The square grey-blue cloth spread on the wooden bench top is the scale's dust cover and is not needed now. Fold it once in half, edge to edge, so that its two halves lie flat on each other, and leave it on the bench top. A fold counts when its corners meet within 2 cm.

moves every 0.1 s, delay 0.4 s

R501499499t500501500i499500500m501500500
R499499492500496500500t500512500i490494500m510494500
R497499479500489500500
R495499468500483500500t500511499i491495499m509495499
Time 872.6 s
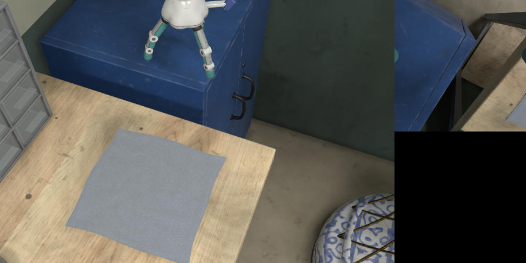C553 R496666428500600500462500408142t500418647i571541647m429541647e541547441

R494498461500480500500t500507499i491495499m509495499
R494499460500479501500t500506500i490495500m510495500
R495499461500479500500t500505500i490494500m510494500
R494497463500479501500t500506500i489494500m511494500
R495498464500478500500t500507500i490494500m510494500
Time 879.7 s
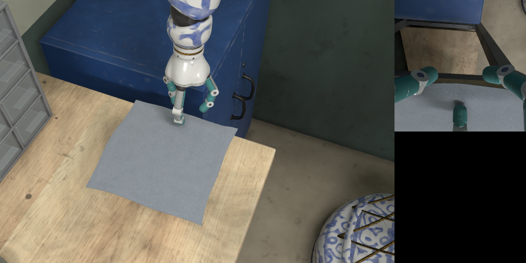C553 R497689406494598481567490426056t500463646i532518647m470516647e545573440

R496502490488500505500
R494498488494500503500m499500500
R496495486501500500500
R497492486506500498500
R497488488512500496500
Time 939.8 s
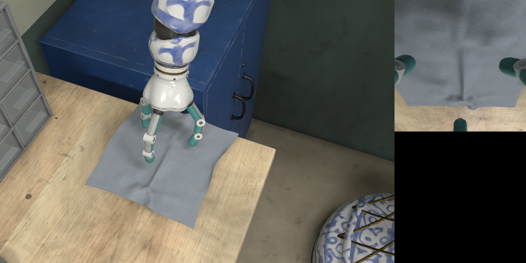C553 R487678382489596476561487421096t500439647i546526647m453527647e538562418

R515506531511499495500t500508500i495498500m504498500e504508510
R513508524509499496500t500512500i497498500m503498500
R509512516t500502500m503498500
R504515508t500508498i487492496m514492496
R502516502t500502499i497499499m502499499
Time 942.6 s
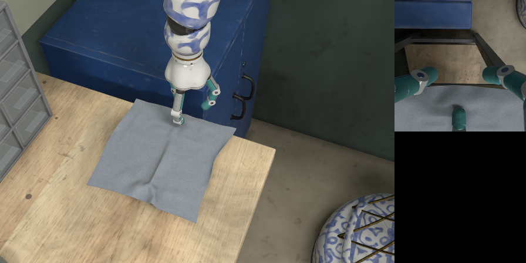C553 R497688408499600499562500421059t500463646i532519647m466518647e539567425

Rm504499500
Rm504499500
Rm504499500
hold
R502502499499500500500t500494500i506503500m498503500
R502501498493499502500m497504501
R502501498487499505500m496505501e507498526
R502502499482499507500m495505501e509501536
R501504501479500508500m496503500e512508546
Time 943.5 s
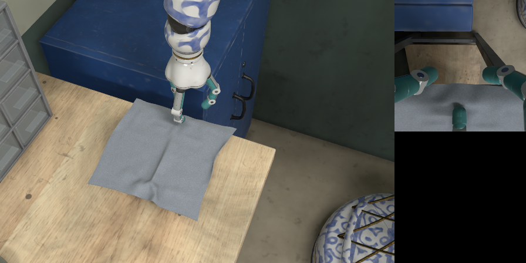C553 R497688408499600499562499421058t500463646i532519647m468517647e539567426

R501506502478500508500m498500499e516521555
R500507501478500509500e521529558
R500508500478500509500e523538559
R499508498478500509500e526543558
R499508494479501508500e526547552
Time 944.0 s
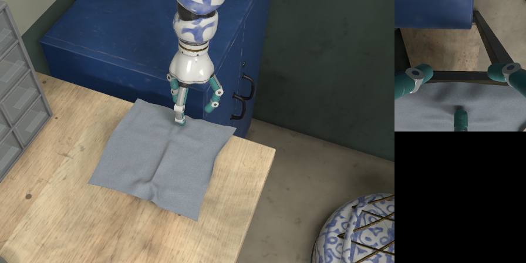C553 R498689407491596475563486424070t500457646i537521647m463522647e543569440

R497507492481501508500
R495504488487501506500
R494502487
R496499486499500501500
R496495490504500499500
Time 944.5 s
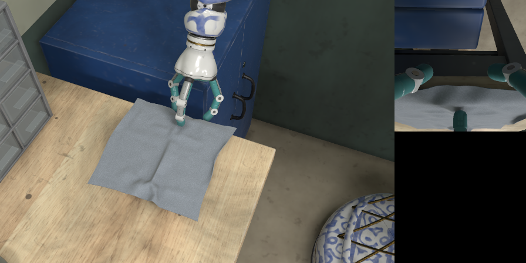C553 R497693405481584449565472430070t500457646i537521647m463522646e552585460

R497491492509500497500
R498488494514500495500e480464463
R499486493517500493500
R499484494518500493500
R498484492517500493500e479463451
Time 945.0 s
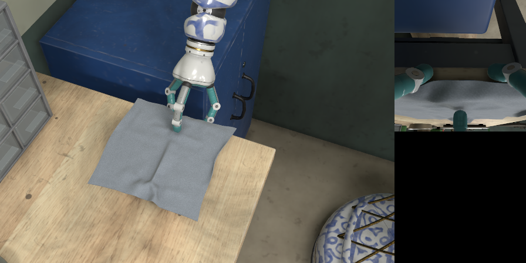C553 R495692401480583448566472430070t500457646i537521647m463522646e552586458

R497485491516500494500e482469453
R499490491515500494500e484480456
R499494491514500495500e487485460
R499497492512500496500e488489464
R499498492510500497500
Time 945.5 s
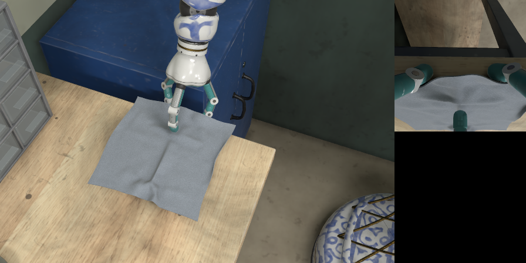C553 R494687399487594468564483425070t500457646i537521647m463522646e544571440

hold
R500499497504500499500
R501500499502500499500
hold
hold
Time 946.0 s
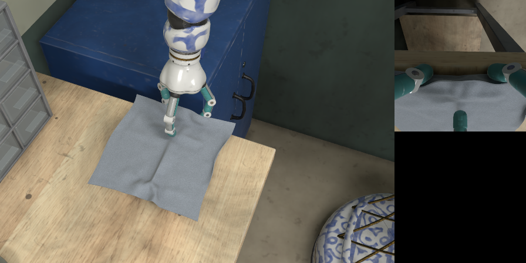C553 R493686397493598481563490423070t500457646i537521647m463522646e540567428

hold
hold
hold
hold
R500499500
hold
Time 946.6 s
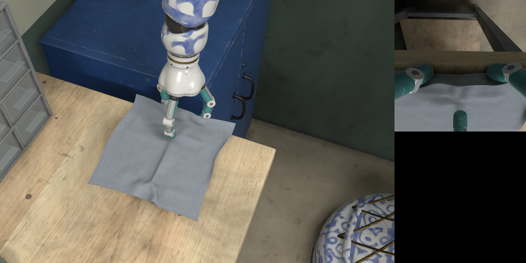C553 R493686397494598484563491423070t500457646i537521647m463522646e539566425

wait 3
Rt500505500i496498500m504498500
hold
Rt500505500i496498500m504498500
Rt500505500i495497500m504498500
Rt500505500m504497500
Rt500505500i495497500m504497500
Rt500505500i495497500m504497500
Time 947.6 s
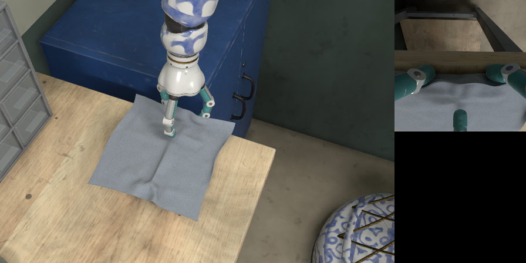C553 R493686397494598484563491423063t500461647i535520647m465520647e539566425

Rt500505500i495497500m504498500
Rt500505500i495497500m504498500
Rt500505500i495497500m504498500
Rt500505500i495497500m504498500
Rt500505500i495497500m504498500
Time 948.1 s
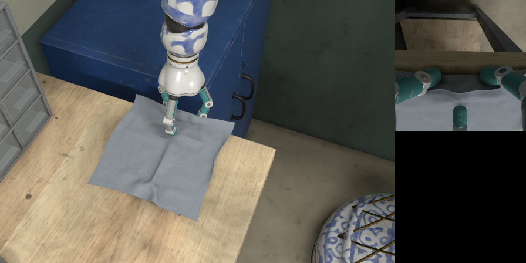C553 R493686397494598484563491423051t500468647i529517647m470517647e539566425

Rt500505500i495497500m504498500
Rt500505500i495497500m504498500
Rt500505500i495497500m504498500
Rt500505500i495497500m504498500
Rt500505500i495497500m504498500
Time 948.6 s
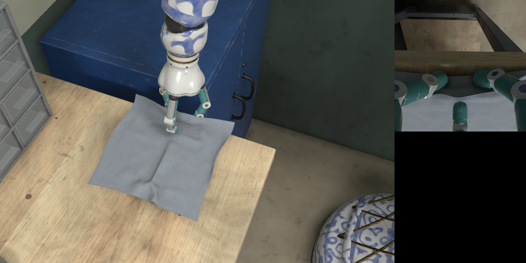C553 R493686397494598484563491423036t500476646i522513647m476514647e539566425

Rt500505500i495497500m504497500
Rt500505500i495497500m504497500
Rt500505500i495497500m504497500
Rt500505500i495497499m504498500
Rt500505500i495497499m505498500
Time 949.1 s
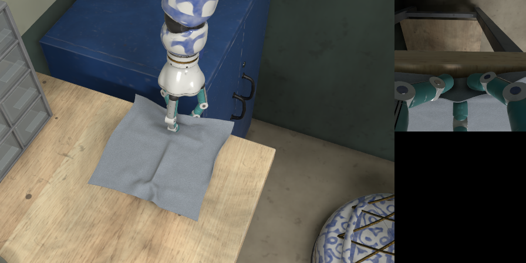C553 R493686397494598484563491423021t500483647i515509647m481511647e539566425

Rt500505500i495497500m505498500
Rt500505500i496498500m505497500
Rt500505500i495497500m505497500
Rt500506499i494496499m505497499
Rt500507499m506496499
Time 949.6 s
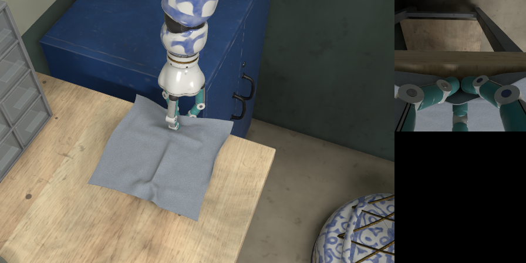C553 R493686397494598484563491423005t500491647i507504647m488507647e539566425

Ri494496498m505497499
Rt500512494i486492491m513492492
Rt500521487i475485481m524485483
Rt500528481i467481471m532480473
Rm532481474
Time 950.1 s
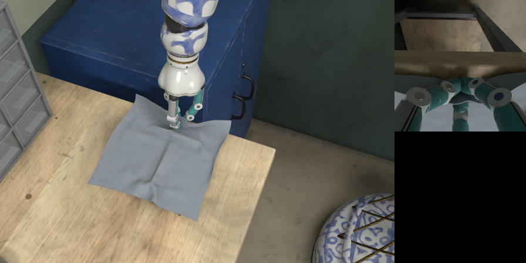C553 R493686397494598484563491423000t500494649i506503649m490506648e539566425

Rt500527482
R500498496499500501500
R498496491497499501500
R496495485495499502500
R493495480493500502500
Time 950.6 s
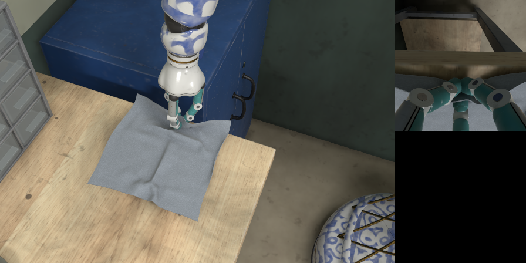C553 R493686397494598484563491423000t500495648i505504649m491506648e539566425

R491495475492500503500
R490495471490500504500
R489496468489500505500
R489499467488500505500
R488500465487500505500
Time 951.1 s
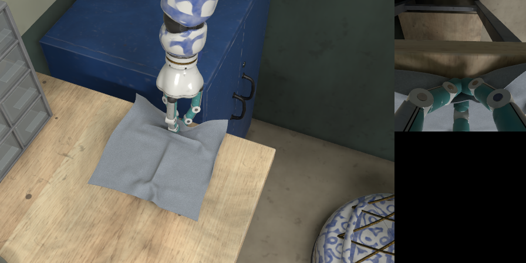C553 R492685393492598479563489423000t500495648i505504649m491507648e539567426

R486499465487500505500e505531505
R488501466487500505500
R488502467488501505500
R489503470489501505500
R492505472490501505500
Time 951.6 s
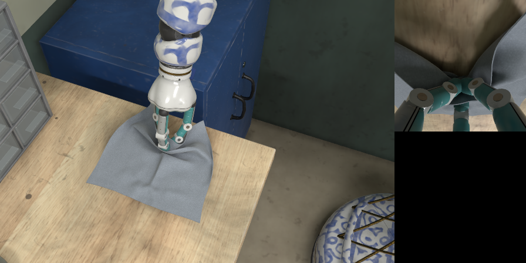C553 R486683379487593466564482426000t500495648i505504649m491507648e541575428

R491503478491500505500
R495505483493500503500
R496503490
R500503494
hold
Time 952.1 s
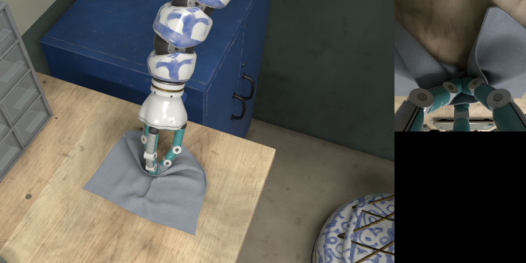C553 R481684366482586452565474429000t500495648i505504649m491507648e544588427

hold
hold
hold
hold
hold
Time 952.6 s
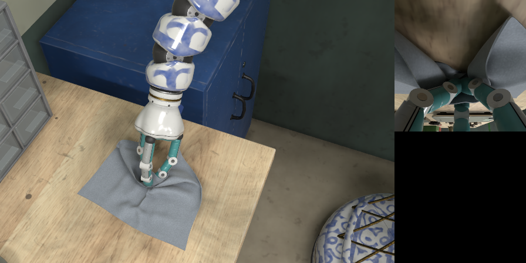C553 R480685361480582447566471431000t500495648i505504649m492507648e547597426

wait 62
R501493498500503501500
R501487497500506501500
R502482496500508500500
R503481496500508500500
R502479495500508500500
R502481497500507500500
R502487497500505499500
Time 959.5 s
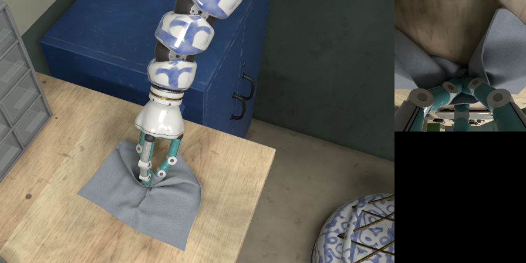C553 R479682361476582448563472427000t500495648i505504649m492507648e546591426

hold
hold
hold
hold
hold
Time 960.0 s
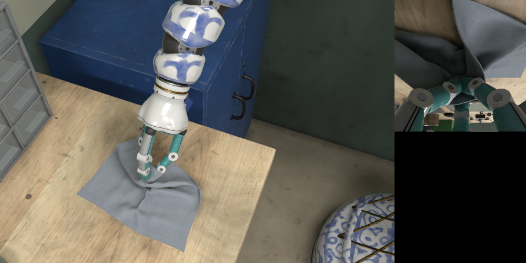C553 R480676359472582450556471422000t500495648i505504649m492507648e546582426

hold
hold
hold
hold
hold
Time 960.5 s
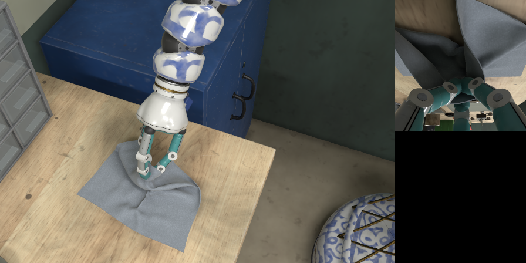C553 R480676359472582450556471422000t500495648i505504649m492507648e546581425

hold
hold
hold
hold
hold
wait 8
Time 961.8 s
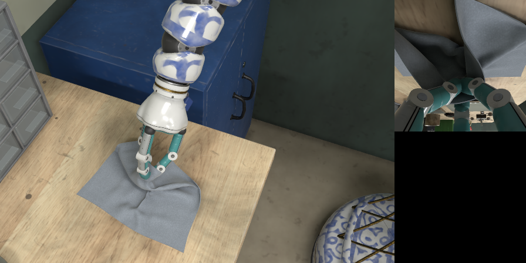C553 R480676359472582450556471422000t500495648i505504649m492507648e546581425

hold
hold
hold
hold
hold
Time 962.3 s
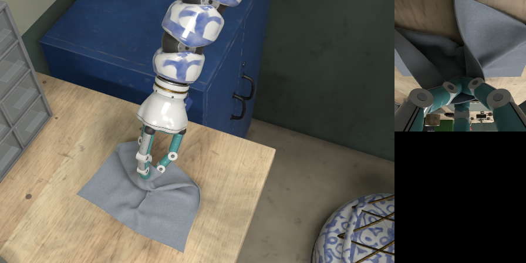C553 R480676359472582450556471422000t500495648i505504649m492507648e546581425

hold
hold
hold
hold
hold
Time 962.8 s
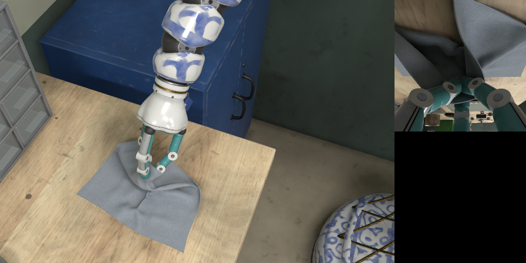C553 R480676359472582450556471422000t500495648i505504649m492507648e546581425

hold
hold
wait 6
R501494497
R500489496
R499485494
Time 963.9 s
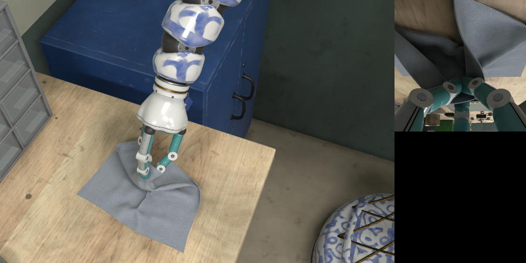C553 R480676359472582450556471422000t500495648i505504649m492507648e546581425

R499484494e496485496
R499484493
R499484494
R499487495
R500493497
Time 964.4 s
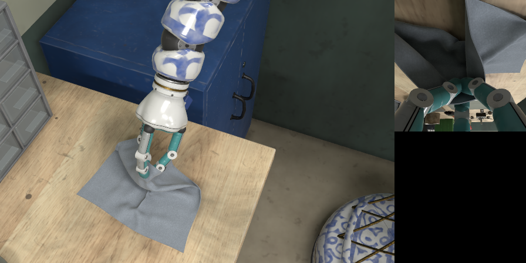C553 R479673359472582450556471422000t500495648i505504649m492507648e546579425

hold
hold
R501499499
hold
hold
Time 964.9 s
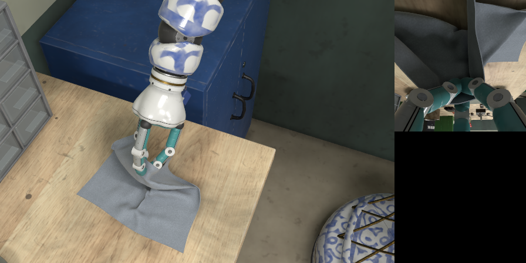C553 R479668357472582450556471422000t500495648i505504649m492507648e545574423

hold
hold
hold
hold
hold
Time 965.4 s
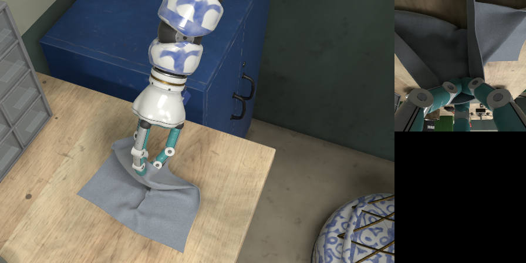C553 R479668357472582450556471422000t500495648i505504649m492507648e545574423

hold
hold
hold
hold
hold
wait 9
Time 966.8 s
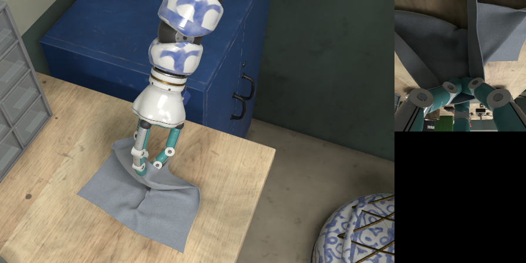C553 R479668357472582450556471422000t500495648i505504649m492507648e545574423

hold
hold
hold
hold
hold
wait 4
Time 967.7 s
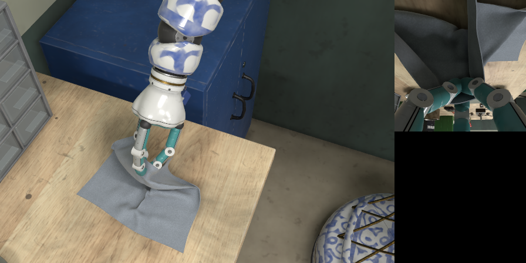C553 R479668357472582450556471422000t500495648i505504649m492507648e545574423

hold
hold
hold
hold
hold
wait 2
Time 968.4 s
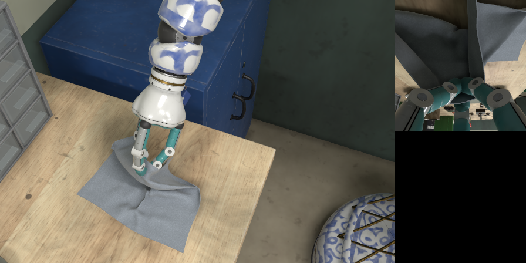C553 R479668357472582450556471422000t500495648i505504649m492507648e545574423

hold
R498502494
R495506487
R493511482
R493515481
R494519484
R494521487
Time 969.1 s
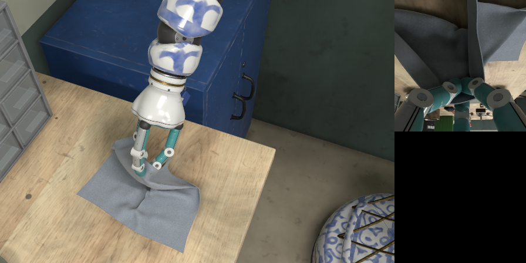C553 R478668356472582450556471422000t500495648i505504649m492507648e545574423

R495523490
R497524492
R498521495
R499518498
R501513499
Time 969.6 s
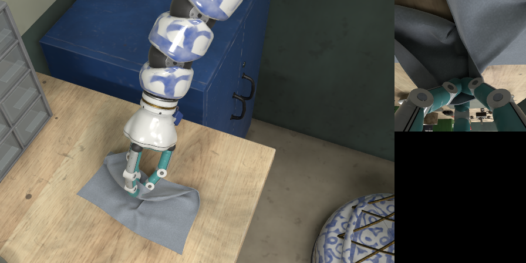C553 R475676349473582450556471422000t500495648i505504649m492507648e543585415

hold
hold
R501499500500501501500
hold
hold
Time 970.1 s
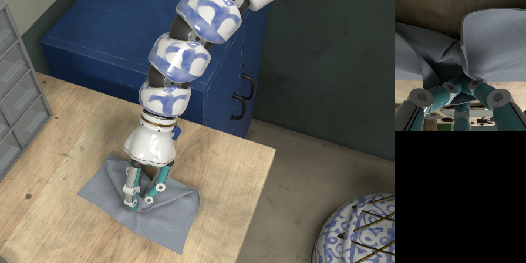C553 R474684347473582450556471422000t500495648i505504649m492507648e545594412

R501499499
Re499499499
hold
hold
hold
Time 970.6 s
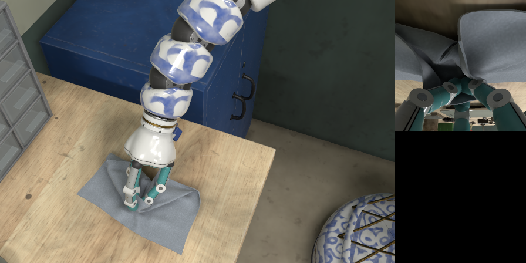C553 R474684347472582450555471422000t500495648i505504649m492507648e545594412

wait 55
Rm527481478
Rm493501500
hold
Rm493501500
Rm493502499
Rm494503499
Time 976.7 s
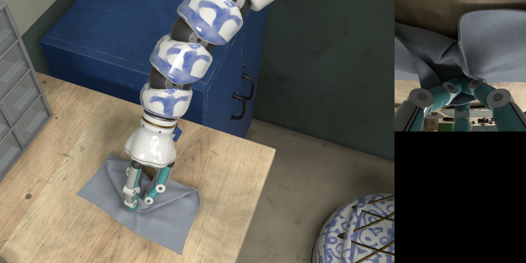C553 R474684347472582450555471422000t500495648i505503649m492508648e545593412

Rm494503499
Rm494503499
Rm493504499
Rm492504500
Rm491505500
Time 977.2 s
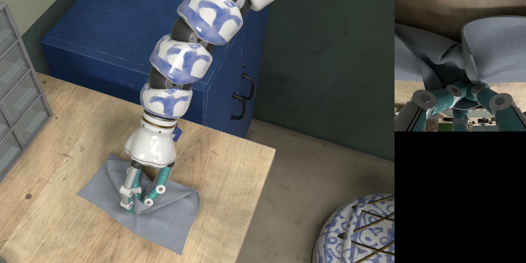C553 R474684347472582450555471422007t500501646i501511648m481511647e545593412

Rm491505500
Rm491506500
Rm492505500
hold
R502496500
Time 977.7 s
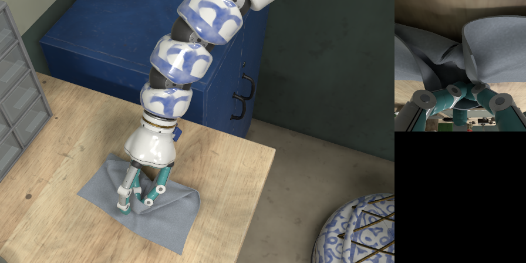C553 R474684347472582450555471422014t500501645i500511648m471517647e545593412

R504493502501502499500
R506487507503503498500
R507482511504502498500
R511480516505501497500
R513477521505500497500
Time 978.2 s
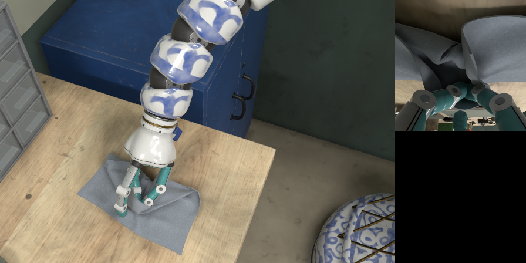C553 R474683347472582450555471422022t500502645i500511648m462522647e545593412

R518481528506500496500
R521484536506500496500
R525492541506500496500
R527498545506500496500e510479524
R525503541505499496500e508487522
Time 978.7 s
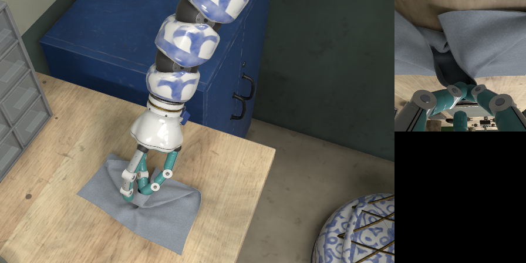C553 R478676353473585455552474419023t500502645i499511648m462522647e543579414

R522507535504499496500e507491519
R516506524e504495513
Re501499506
R504501504501500499500
hold
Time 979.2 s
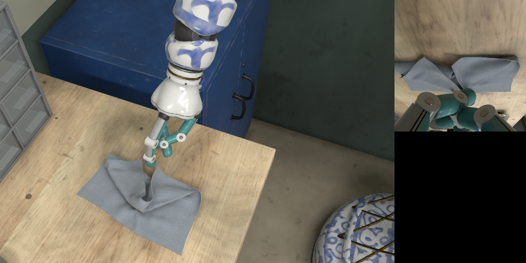C553 R489675372477590462551478417041t500512639i471495624m462522647e547567424

hold
hold
hold
hold
R501499498
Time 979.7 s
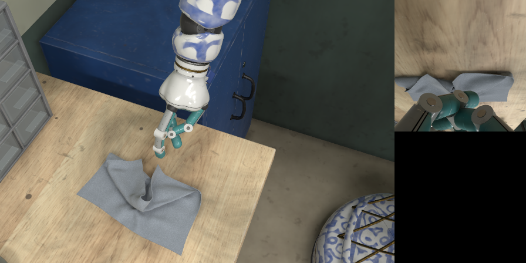C553 R491676375478591464551479417045t500516636i470492621m462522647e548566425

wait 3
Ri503493500
hold
hold
Re501502502
hold
Re502503502
hold
R501499499e503504502
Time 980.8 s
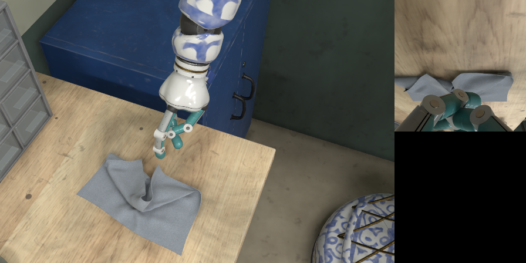C553 R491676375478591464551479417046t500517635i470491621m462522647e548566425

Re503504503
Re503505502
R500498500
Re502504502
Re502504502
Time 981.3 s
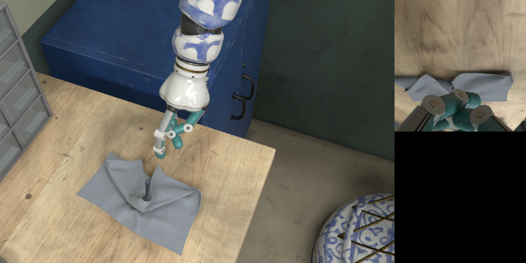C553 R491676375478591464551479416046t500517635i470491621m462522647e549567425

Re502506502
Re501502499
Re500499495
hold
Re499495490
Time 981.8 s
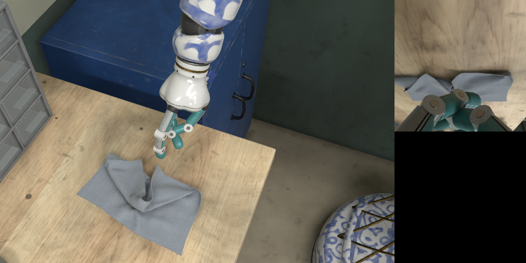C553 R491676374478591464551479417046t500517635i470491621m462522647e550568426

R500499499
hold
Re499498493
hold
hold
